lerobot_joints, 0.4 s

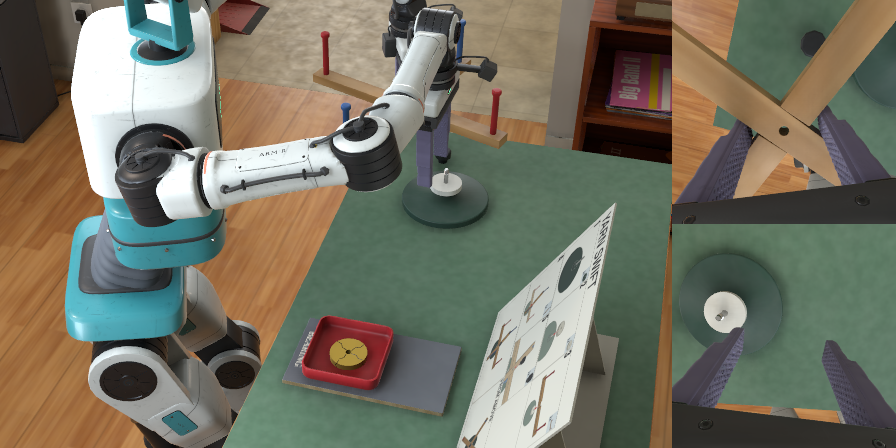R joints 102 14 -89 78 -80 96 -87, 498 -34 144, 1 1 -100, -47 -88 -1, 80. L joints 107 41 -103 93 -77 88 52, 493 210 103, -1 1 -100, 3 -100 -1, 67. Torso joints 338. Base. Camera 196 -1440 1183, 7 77 -63, 99 -12 -3
{"right_j1.pos": 102.1, "right_j2.pos": 14.0, "right_j3.pos": -89.0, "right_j4.pos": 77.9, "right_j5.pos": -79.8, "right_j6.pos": 95.6, "right_j7.pos": -87.3, "right_grip.pos": 63, "left_j1.pos": 107.1, "left_j2.pos": 40.5, "left_j3.pos": -103.2, "left_j4.pos": 92.8, "left_j5.pos": -77.2, "left_j6.pos": 88.1, "left_j7.pos": 52.3, "left_grip.pos": 52, "t1.pos": 337.6, "forward.pos": 0.0, "left.pos": 0.0, "turn_left.pos": 0.0}

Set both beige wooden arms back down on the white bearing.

{"right_j1.pos": 104.8, "right_j2.pos": 32.3, "right_j3.pos": -85.6, "right_j4.pos": 98.1, "right_j5.pos": -75.7, "right_j6.pos": 100.4, "right_j7.pos": -97.4, "right_grip.pos": 63, "left_j1.pos": 105.3, "left_j2.pos": 23.7, "left_j3.pos": -102.0, "left_j4.pos": 81.0, "left_j5.pos": -75.3, "left_j6.pos": 86.6, "left_j7.pos": 51.0, "left_grip.pos": 44, "t1.pos": 337.9, "forward.pos": 0.0, "left.pos": 0.1, "turn_left.pos": 0.0}
